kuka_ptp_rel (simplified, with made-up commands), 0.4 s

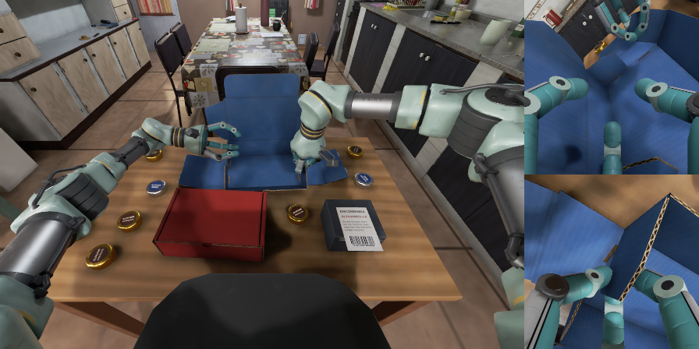R joints 99 25 -106 86 -116 86 122, 594 -123 63, 19 1 -98, -7 100 0, 0, tips 0 -7 146, 6 5 145, -4 5 145. L joints 68 28 -67 48 -57 84 143, 642 84 110, 4 -98 -20, -98 0 -21, 48, tips 0 32 146, 28 -16 146, -28 -15 146. Torso joints 260. Base. Head 0 45. Camera 106 0 518, 71 0 -71, 0 -100 0

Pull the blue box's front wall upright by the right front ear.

R: PTP_REL {A1 -2.79, A2 -7.54, A3 -1.45, A4 -20.18, A5 8.23, A6 6.14, A7 -17.00}
R: GRIP(44.4)
R: SET_thumb({thumb_x 0.0, thumb_y -0.2, thumb_z 0.0})
R: SET_middle({middle_x 0.1, middle_y 1.0, middle_z 0.7})
L: PTP_REL {A1 0.04, A2 -0.12, A3 -0.04, A4 -0.26, A5 -0.03, A6 0.14, A7 -0.11}
L: GRIP(54.9)
